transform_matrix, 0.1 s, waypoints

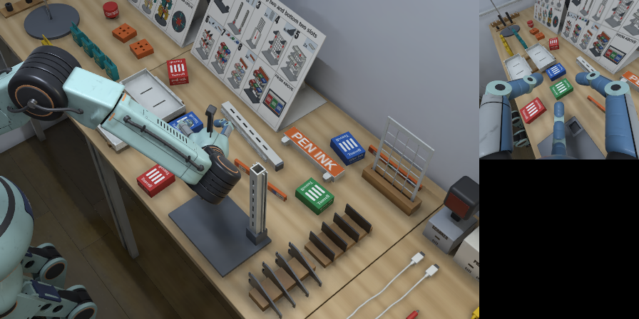R 468 -281 1066, 43 77 -46, 52 -63 -58, 56, tips 0 -35 146, 31 18 146, -31 18 146. Base. Camera -11 -1009 2062, 39 48 -79, 77 -64 -1
matrix: 0.738 0.517 0.435 0.468 -0.014 -0.632 0.775 -0.281 0.675 -0.577 -0.459 1.066; gripper: 0.056; thumb: 0.000 -0.035 0.146; index: 0.031 0.018 0.146; middle: -0.031 0.018 0.146
base: 0.000 0.000 0.000

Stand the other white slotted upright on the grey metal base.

matrix: 0.648 0.687 0.328 0.480 0.259 -0.604 0.753 -0.268 0.716 -0.403 -0.570 1.052; gripper: 0.055; thumb: 0.000 -0.036 0.146; index: 0.032 0.018 0.146; middle: -0.032 0.019 0.147
